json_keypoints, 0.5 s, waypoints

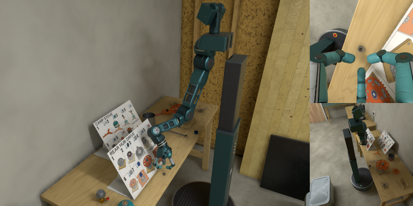R 163 392 54, 1 2 -100, 100 -8 1, 29, tips 0 -23 136, 19 11 136, -20 11 136. Base. Camera -340 1358 996, 45 -79 -42, -87 -49 -2
{"arm": {"points": [162.4, 390.2, 174.3, 138.8, 394.2, 54.2, 187.6, 390.2, 54.4], "thumb": [0.0, -23.3, 136.1], "index": [19.2, 11.1, 135.9], "middle": [-19.8, 11.4, 136.3]}, "base": [0.0, 0.0, 0.000]}

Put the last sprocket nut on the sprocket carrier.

{"arm": {"points": [159.9, 397.2, 117.3, 136.4, 398.9, -2.8, 185.0, 395.9, -2.6], "thumb": [0.0, -23.3, 136.0], "index": [18.6, 10.6, 135.9], "middle": [-20.2, 10.9, 136.2]}}
